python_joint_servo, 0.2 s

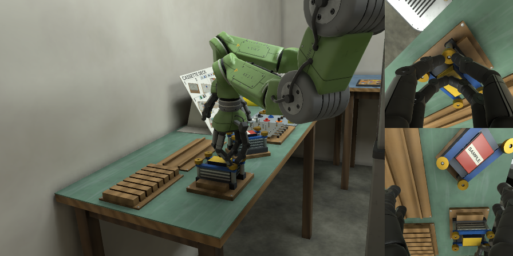R joints 0 -38 79 64 131 132 -49, 416 -198 150, 0 0 -100, -100 0 0, 126, tips 18 -80 143, 18 80 143, -18 80 143, -18 -80 143. L joints -37 -50 64 86 39 -117 -55, 300 31 101, 6 -6 -100, 65 76 0, 8, tips 22 11 147, 18 -14 147, -18 -5 145, -18 5 145. Torso joints 810. Base. Camera -89 858 464, 50 -82 -28, -86 -50 -7
right.servo_j([-0.002, -0.670, 1.374, 1.123, 2.292, 2.311, -0.850])
right.gripper.move(0.126)
right.move_thumb(0.018, -0.080, 0.143)
right.move_index(0.018, 0.080, 0.143)
right.move_middle(-0.018, 0.080, 0.143)
right.move_ring(-0.018, -0.080, 0.143)
left.servo_j([-0.640, -0.875, 1.122, 1.497, 0.689, -2.036, -0.959])
left.gripper.move(0.008)
left.move_thumb(0.022, 0.011, 0.147)
left.move_index(0.018, -0.014, 0.147)
left.move_middle(-0.018, -0.005, 0.145)
left.move_ring(-0.018, 0.005, 0.145)
torso.move(0.810)
base.move(0.000, 0.000, 0.000)

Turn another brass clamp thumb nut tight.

right.move_index(0.018, 0.080, 0.144)
right.move_middle(-0.018, 0.079, 0.144)
right.move_ring(-0.018, -0.079, 0.144)
left.servo_j([-0.641, -0.880, 1.113, 1.507, 0.684, -2.026, -0.987])
left.gripper.move(0.000)
left.move_thumb(0.019, 0.016, 0.147)
left.move_index(0.018, -0.016, 0.146)
left.move_middle(-0.018, -0.015, 0.146)
left.move_ring(-0.018, 0.015, 0.146)
